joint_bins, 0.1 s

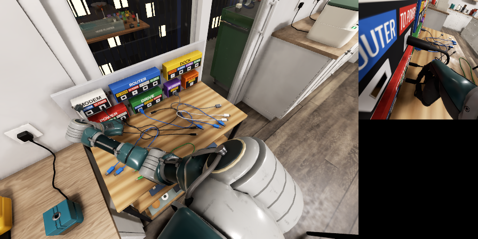R joints 34 -1 -18 68 -33 -107 126, 613 -196 51, 34 -14 -93, -38 -92 -1, 0, tips 15 38 107, 20 53 108, 6 45 66, -10 42 59, -22 41 53. Torso joints 757. Base. Head -52 52. Camera 98 -61 672, 39 -49 -78, -78 -62 0

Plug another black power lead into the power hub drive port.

130 127 128 124 126 128 132 0 128 128 127 128 128 128 128 128 128 128 128 128 128 128 128 128 128 128 128 128 128
